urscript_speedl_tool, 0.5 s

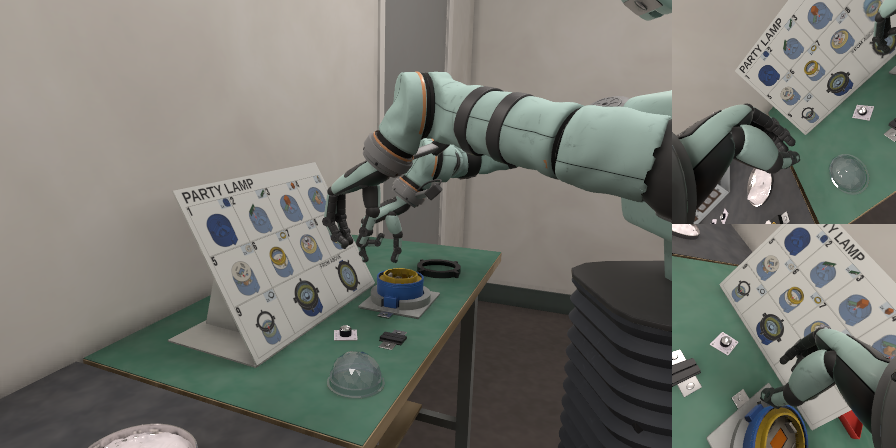R 77 284 932, 0 99 -12, -99 2 14, 26, tips 12 12 105, 13 65 105, 5 37 62. L 22 185 688, 0 100 0, 89 0 -46, 7, tips 12 -29 104, 18 -49 105, 4 -49 106. Camera 401, 0 23 97, 100 1 0

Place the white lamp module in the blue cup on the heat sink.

speedl(in_tool([0.144, 0.077, 0.097, -0.21, 0.23, 1.02]), a=5) # right
rq_move(208) # right
set_thumb([0.000, 0.010, -0.003]) # right
set_index([0.001, -0.012, -0.002]) # right
set_middle([0.000, 0.000, 0.001]) # right
speedl(in_tool([-0.001, 0.001, 0.000, 0.00, 0.00, 0.00]), a=5) # left
rq_move(233) # left
set_thumb([0.000, 0.000, 0.000]) # left
set_index([0.000, 0.000, 0.000]) # left
set_middle([0.000, 0.000, 0.000]) # left
